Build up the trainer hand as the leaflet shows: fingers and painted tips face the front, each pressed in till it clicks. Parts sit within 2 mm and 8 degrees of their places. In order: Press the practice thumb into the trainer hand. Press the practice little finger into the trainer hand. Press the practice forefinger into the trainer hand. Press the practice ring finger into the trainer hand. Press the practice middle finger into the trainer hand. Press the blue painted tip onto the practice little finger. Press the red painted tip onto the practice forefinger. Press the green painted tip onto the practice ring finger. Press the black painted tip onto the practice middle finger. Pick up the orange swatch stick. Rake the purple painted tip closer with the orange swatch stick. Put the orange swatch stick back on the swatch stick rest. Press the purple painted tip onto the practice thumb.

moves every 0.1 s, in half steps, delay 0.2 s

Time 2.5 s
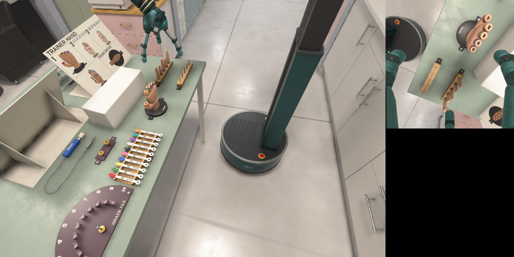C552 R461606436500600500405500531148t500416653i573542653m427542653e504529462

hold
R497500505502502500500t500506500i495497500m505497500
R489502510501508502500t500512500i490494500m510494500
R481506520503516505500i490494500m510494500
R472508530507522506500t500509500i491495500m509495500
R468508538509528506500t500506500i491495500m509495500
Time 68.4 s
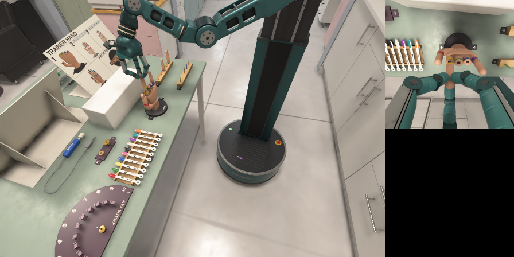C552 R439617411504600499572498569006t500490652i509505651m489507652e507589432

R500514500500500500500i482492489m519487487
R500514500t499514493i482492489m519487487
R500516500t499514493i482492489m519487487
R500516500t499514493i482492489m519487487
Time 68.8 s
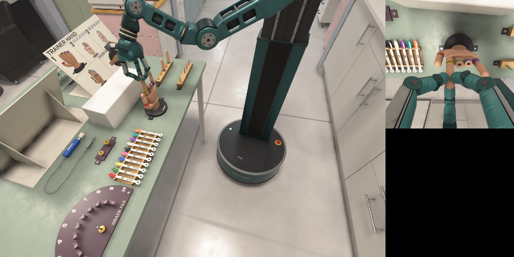C552 R439620411504600499572498569006t500490652i509505651m489507652e508591432

R502518500t499514492i482492489m519487487
R500524500t499514492i482492489m519487487
R498526500t499514492i482492489m519487487
Rt499514492i482492489m519487487
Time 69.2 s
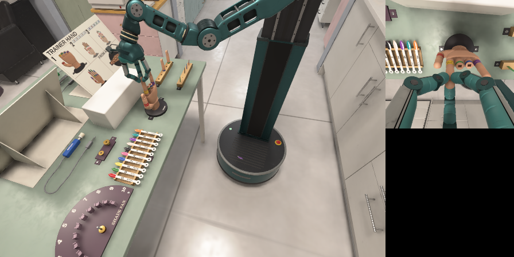C552 R439621411503600499572499569006t500490652i509505651m489507651e509592432

Ri482490488m519489489
hold
hold
R500510500
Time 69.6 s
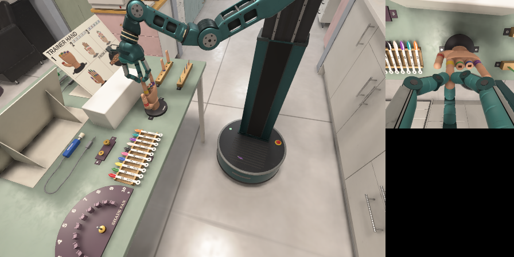C552 R439621411503600498572499569006t500490652i509505651m489507651e509592432

R500500500
R500496500
R502494500
hold
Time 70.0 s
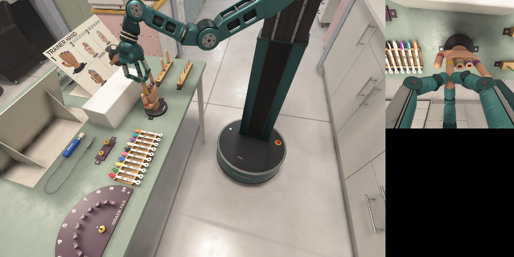C552 R439621411504600499572498569006t500490652i509505651m488507652e508591432

hold
Rt500507496i491495494m510494494
Rt500499500i499500500m501500500
Ri501500500m499500500
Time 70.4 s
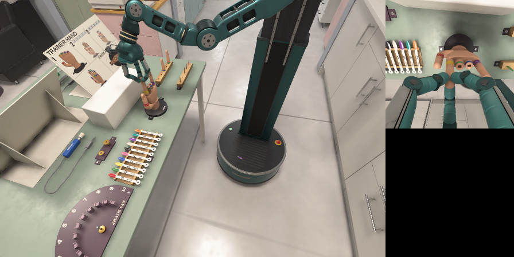C552 R439621411504600499572498569007t500490652i509505651m488507652e508591432

Rt500499500i501501500m499501500
Rt500499499i501501499m498501499
R502498500t500498499i502501499m498501499
Rt500493500i506503500m495503500
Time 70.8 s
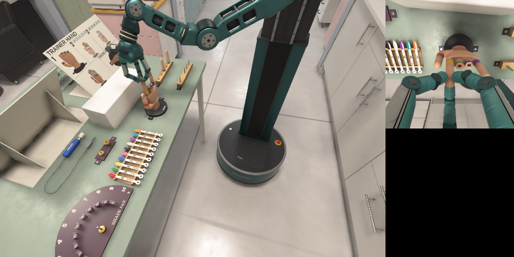C552 R439620411504600499572498569012t500487652i512507652m487508652e508591432

Rm497502501
hold
hold
R500492500
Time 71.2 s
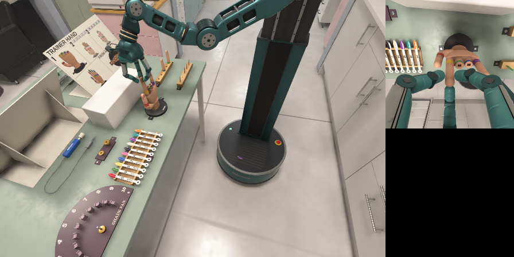C552 R439620411504600499572498569023t500480652i517510652m483510653e508591432

R500478500
R502470506
R503468518
R502472542
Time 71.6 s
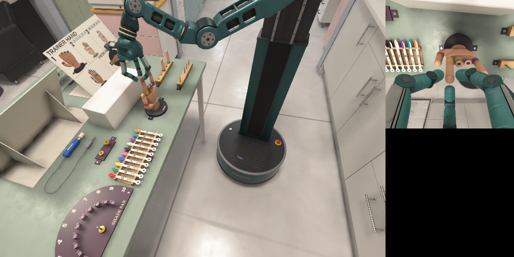C552 R439617411504600499572498569024t500480652i517510652m483510653e508590432

R505484568
R506498590
R508514602500500500500
R508524604500500502500
